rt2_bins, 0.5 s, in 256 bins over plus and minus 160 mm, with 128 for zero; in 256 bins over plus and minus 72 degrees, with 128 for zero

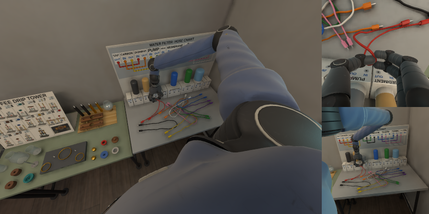R 721 -404 119, -1 0 -100, 20 98 0, 0, tips 0 -11 158, 15 6 160, -15 6 160. Base. Head -34 52. Camera 121 -50 903, 51 -35 -79, -57 -82 0

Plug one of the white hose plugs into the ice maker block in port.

0 126 77 59 128 128 128 255 128 128 128 128 128 128 128 128 128 128 128 128 128 128
